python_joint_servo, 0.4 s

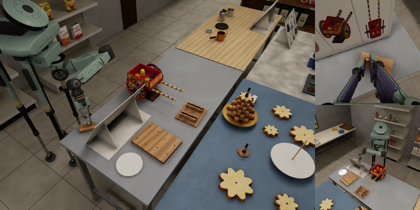R joints -26 106 79 135 101 74 -70, 554 -320 61, 38 -37 -85, -70 -71 0, 10. Torso joints 617. Base. Camera 1149 -1183 1140, -13 70 -70, 98 18 0
arm.servo_j([-0.459, 1.850, 1.380, 2.352, 1.762, 1.287, -1.224])
arm.gripper.move(0.010)
torso.move(0.617)
base.move(0.000, 0.000, 0.000)

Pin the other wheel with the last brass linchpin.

arm.servo_j([-0.463, 1.865, 1.341, 2.339, 1.720, 1.300, -1.206])
arm.gripper.move(0.000)
